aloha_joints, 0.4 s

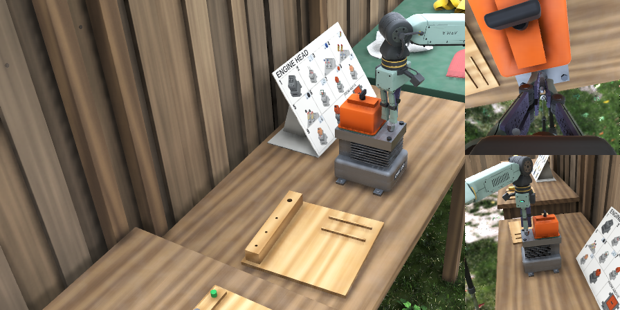R joints 64 110 -65 122 -60 99 -126, 578 21 218, 0 0 -100, 19 -98 0, 8. Torso joints 618. Base. Camera -441 1065 1088, 73 -39 -56, -53 -84 -11
[1.118, 1.912, -1.139, 2.138, -1.050, 1.724, -2.192, 0.07, 0.618, 0.000, 0.000, 0.000]

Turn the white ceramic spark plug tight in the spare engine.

[1.148, 1.975, -1.163, 2.141, -1.015, 1.669, -1.301, 0.00, 0.618, 0.000, 0.000, 0.000]
